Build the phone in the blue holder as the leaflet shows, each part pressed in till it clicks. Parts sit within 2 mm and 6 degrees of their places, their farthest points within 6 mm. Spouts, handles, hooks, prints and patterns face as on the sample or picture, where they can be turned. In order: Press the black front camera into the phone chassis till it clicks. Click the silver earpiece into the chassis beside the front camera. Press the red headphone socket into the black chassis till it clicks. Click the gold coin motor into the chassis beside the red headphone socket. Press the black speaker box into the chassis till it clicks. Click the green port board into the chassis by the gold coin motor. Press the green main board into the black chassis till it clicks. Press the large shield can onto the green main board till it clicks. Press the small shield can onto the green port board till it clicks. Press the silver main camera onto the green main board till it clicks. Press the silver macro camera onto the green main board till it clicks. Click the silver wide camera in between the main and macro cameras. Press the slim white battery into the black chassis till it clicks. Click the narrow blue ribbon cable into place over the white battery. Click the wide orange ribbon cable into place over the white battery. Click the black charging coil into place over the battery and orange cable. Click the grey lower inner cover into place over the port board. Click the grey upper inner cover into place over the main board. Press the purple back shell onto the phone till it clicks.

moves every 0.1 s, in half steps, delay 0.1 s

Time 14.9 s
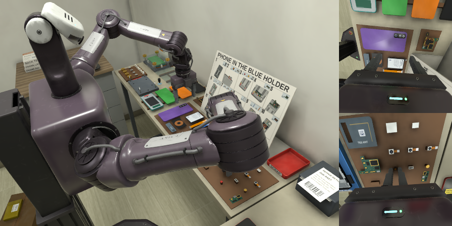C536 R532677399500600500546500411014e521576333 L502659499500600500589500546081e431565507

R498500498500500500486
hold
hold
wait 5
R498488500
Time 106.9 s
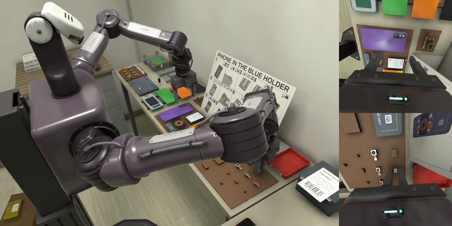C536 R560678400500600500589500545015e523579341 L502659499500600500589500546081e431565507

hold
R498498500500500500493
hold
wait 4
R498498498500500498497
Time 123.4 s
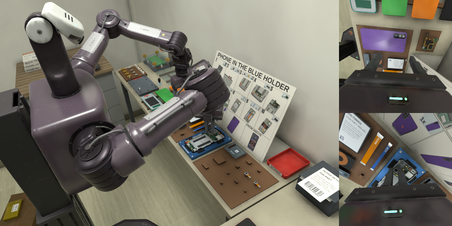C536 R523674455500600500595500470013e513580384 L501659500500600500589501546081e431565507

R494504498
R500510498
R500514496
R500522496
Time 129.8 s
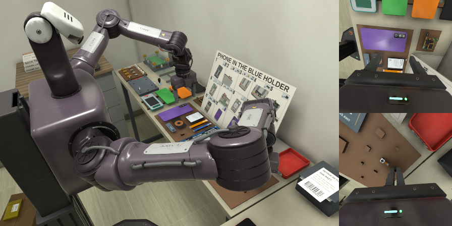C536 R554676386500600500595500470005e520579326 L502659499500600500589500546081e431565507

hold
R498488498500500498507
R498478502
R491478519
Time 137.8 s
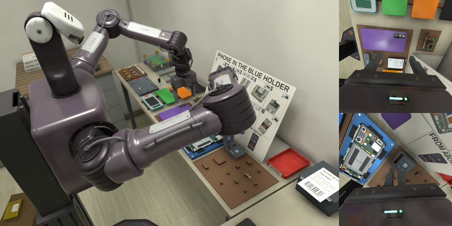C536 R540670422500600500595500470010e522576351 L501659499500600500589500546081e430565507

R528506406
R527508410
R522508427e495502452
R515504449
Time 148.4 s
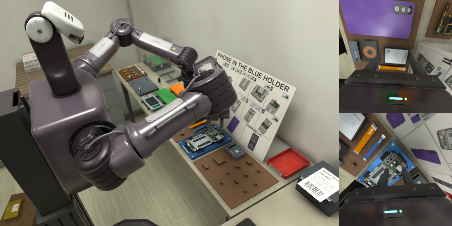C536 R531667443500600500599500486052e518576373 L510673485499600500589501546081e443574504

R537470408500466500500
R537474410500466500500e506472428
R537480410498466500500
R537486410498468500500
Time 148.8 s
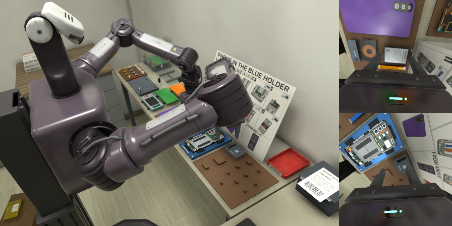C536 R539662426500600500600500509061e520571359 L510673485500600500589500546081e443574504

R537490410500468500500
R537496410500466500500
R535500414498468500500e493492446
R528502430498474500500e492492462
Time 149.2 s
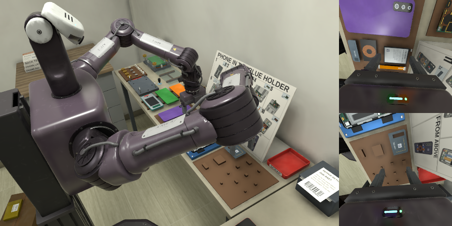C536 R548661404500600500593500536061e519568339 L510673485500600500589500546081e443574504

R519502451500482500500
R510502469500490500500
R505502486498494500500
hold
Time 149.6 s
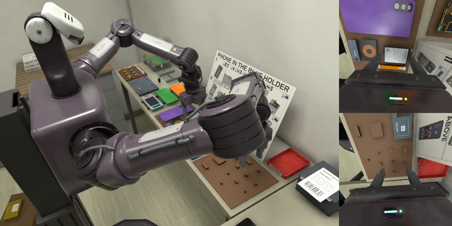C536 R551661397500600500589500545061e518567334 L510673485500600500589500546081e443574504

hold
hold
hold
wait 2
R496498500
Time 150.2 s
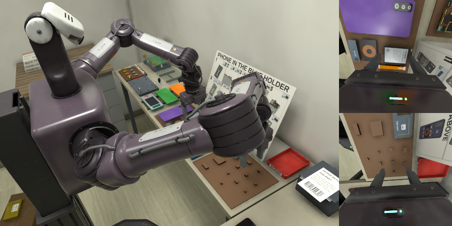C536 R552662397500600500589501546061e518567334 L510673485500600500589500546081e443574504

R496498502
hold
hold
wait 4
L498506498
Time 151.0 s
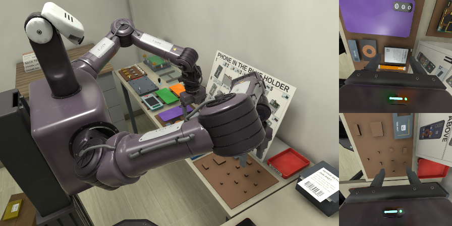C536 R551661397500600500589501546061e518567335 L510673485500600500589500546081e443574504

L500514498500500498500
L500516500
L498512500
L498508500
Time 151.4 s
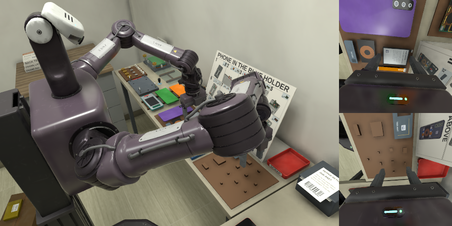C536 R551661397500600500589501546061e518567335 L510676485500600500589500546081e444576504

L498504500
hold
hold
L498498498500500500487
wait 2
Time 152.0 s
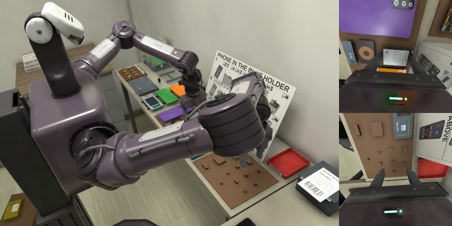C536 R551661397500600500589501546061e518567335 L510677485500600500589500545081e444577504

hold
hold
hold
hold
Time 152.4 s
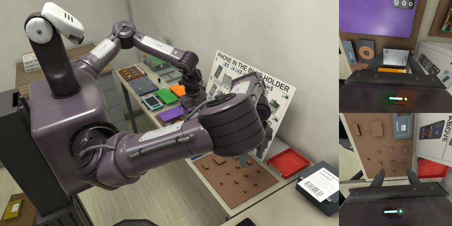C536 R551661397500600500589501546061e518567335 L510677485500600500589500546074e444577504

L498500500500500500493
hold
L498500500500500500504
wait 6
L498488500
L498478496
L499478480
L499482458
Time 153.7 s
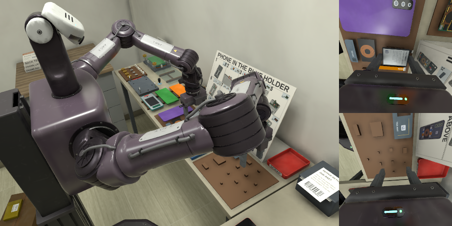C536 R551662397500600499589501546061e518567335 L511674483500600500589500546074e444575504

L504482432
L507482411
L506488405e540494460
L506494405
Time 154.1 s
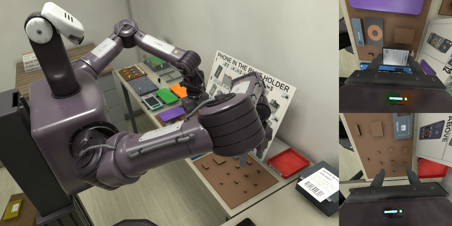C536 R551661397500600499589501546061e518567335 L512671468500600500589500546074e448574500

L506500405
L505506410
L504506428
R496498500 L501506448
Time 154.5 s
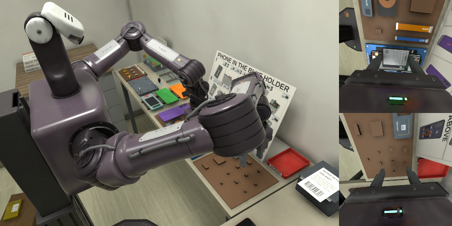C536 R551662397500600500589501546061e518567335 L514671448500600500589500546074e457575490

L500504468
L499502486
hold
hold
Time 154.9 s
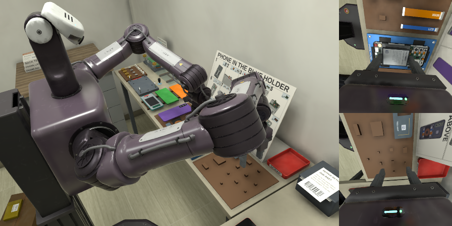C536 R551661397500600500589501546061e518567335 L514673442500600500589500546074e460576486

hold
hold
hold
L496498502
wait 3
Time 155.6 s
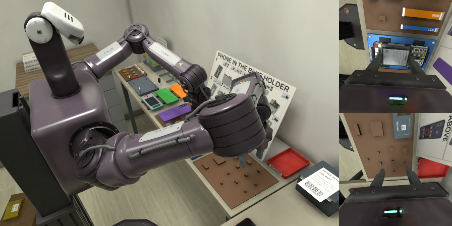C536 R551661397500600500589501546061e518567335 L514673442500600500589500546074e460576486

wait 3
L496506500
L496512500
L498514500
L498510500
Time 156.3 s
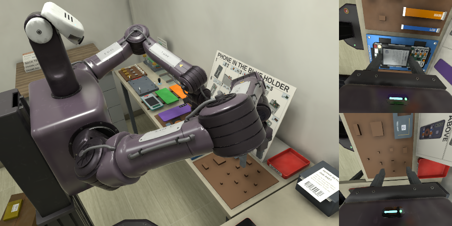C536 R551661397500600500589501546061e518567335 L514675442500600500589500546074e461578486

L498506500
L498502500500500500510e504500494
L498500500500500500505e502496494
hold
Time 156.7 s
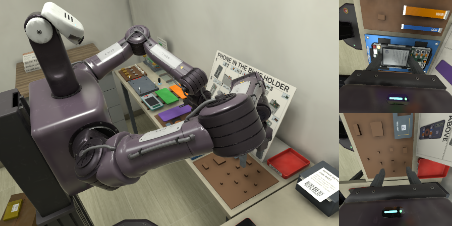C536 R551661397500600500589501546061e518567335 L514676442500600500589500546074e461578486

hold
hold
hold
L496498502
L496492502
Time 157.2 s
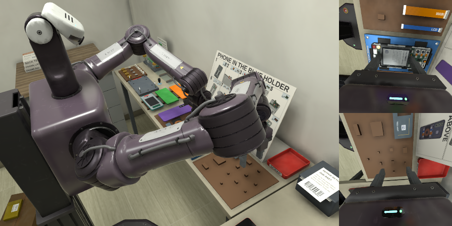C536 R551661397500600500589501546061e518567334 L514676442500600500589500546079e461577486

L496488500
L496490500
hold
hold
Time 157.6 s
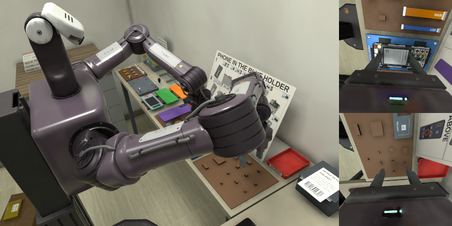C536 R551661397500600500589501546061e518567335 L514674442500600500589500546079e460577486

L498498500500500500463
hold
hold
hold
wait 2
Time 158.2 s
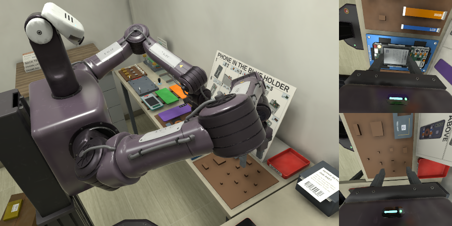C536 R551661397500600500589501546061e518567334 L514674442500600500589500546057e460577486

hold
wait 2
L498502500
L498506500
L496510502
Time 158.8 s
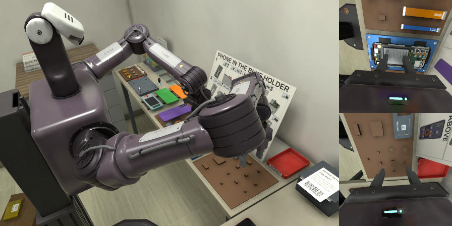C536 R551661397500600500589501546061e518567334 L514675442500600500589500546042e461577486

L496514502
L496522502
L496528502
hold
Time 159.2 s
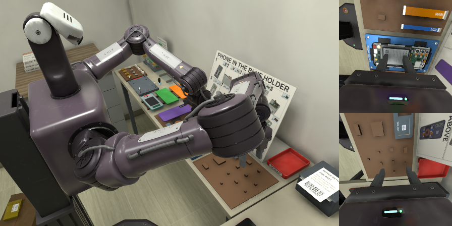C536 R551661397500600500589500546061e518567335 L514675442500600500589500546042e461578486

L496528502
hold
hold
L496512502
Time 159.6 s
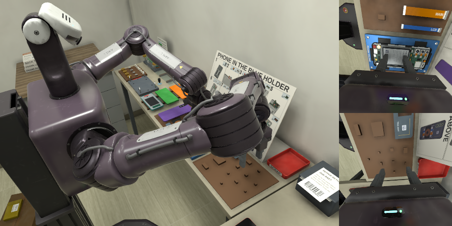C536 R551661397500600500589500546061e518568335 L514675442500600500589500546042e461578486

L496500502
L496490500
L496484502500502498471
L496484506500514498500
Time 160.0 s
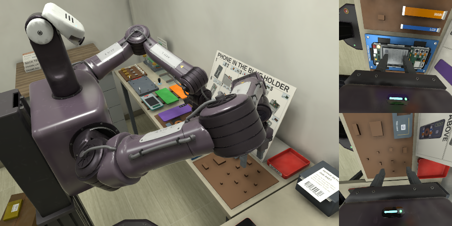C536 R552662397499600499589501546061e518568335 L515674442500600500589500545042e461577486

L497488516500530500500
L500492526500548500500e494480498
L502494534500560500500
L502496536500566500500
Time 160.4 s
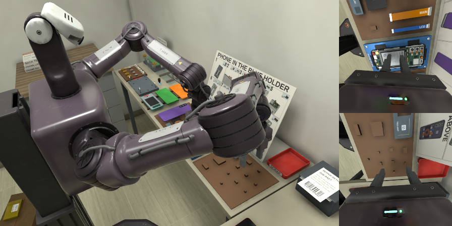C536 R551661397500600500589501546061e518567334 L515672446500600500598500519016e459574487

L502498538500566500500
L502498538500566500500
L502498536500568498500
L502498536500568498500e494480494
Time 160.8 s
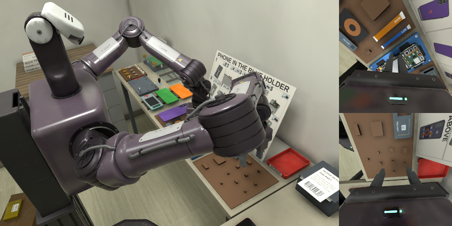C536 R551661397500600500589501546061e518567335 L516672455500600500595500469013e456570487

L502502536500566500500e496484494
L502504536500566500500e498506506
L500504536500564500500e497522520
L500504528500554500500e499518514
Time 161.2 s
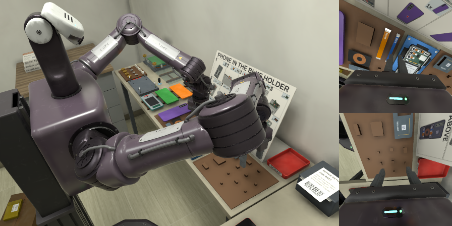C536 R551661397500600500589501546061e518567334 L517673463500600500563500422013e454569490

L499504522500538500500e500512508
L499502512500522500500e502512506
L498500504500512498500e502510504
hold
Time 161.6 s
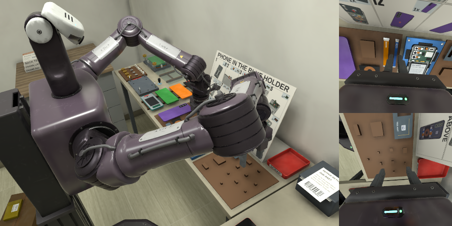C536 R551661397500600500589501546061e518567334 L517673466500600500547500412013e454570491

hold
hold
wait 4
L498508502
L498516502
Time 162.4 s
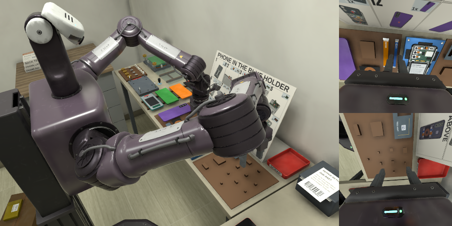C536 R551661397500600500589501546061e518567334 L517673466500600500546500411013e453570492

L498516500
L496512500
L496508500
L496504500
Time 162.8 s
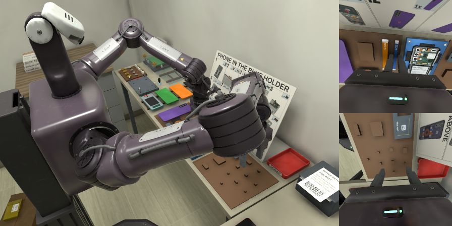C536 R551661397500600500589501546061e518567334 L517677466500600500546500411013e454573492

L498502500
hold
hold
L496498500502500502494
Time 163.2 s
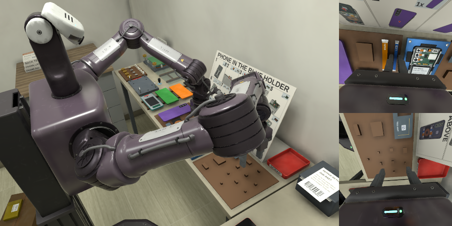C536 R551661397500600500589501546061e518567334 L518678466500600500546500411013e455573492

hold
L498498500500500500500
hold
hold
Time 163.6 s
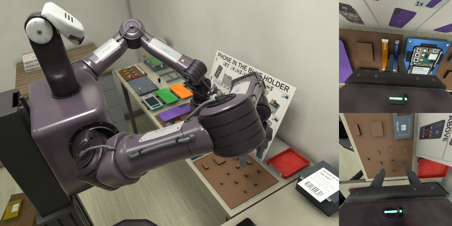C536 R551661397500600500589501546061e518567334 L517678466500600500546501411007e455573491

hold
L498498500500500500497
hold
hold
L496488500
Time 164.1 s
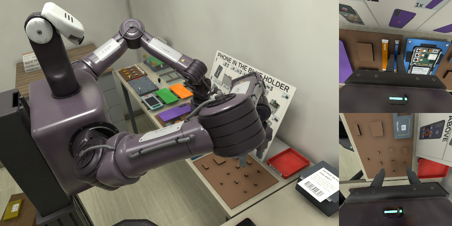C536 R551661397500600500589501546061e518567334 L518678466500600500546501411007e455573491

L496476498
L493474480
L487480457
L484484431
